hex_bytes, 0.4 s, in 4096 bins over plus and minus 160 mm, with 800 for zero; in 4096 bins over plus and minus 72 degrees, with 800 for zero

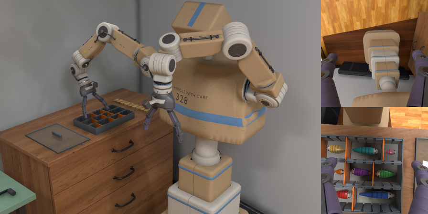R -330 767 1816, 38 87 -31, -64 0 -77, 126, tips 0 -74 146, 0 74 146. L 5 562 1147, 0 100 0, -77 0 64, 126, tips 0 75 146, 0 -74 147. Base. Camera 856, 0 38 93, 100 0 0

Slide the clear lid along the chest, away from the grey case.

76AA927807F672E8032FC8008BF800800729803800800800800800800000800800800800800800800800800
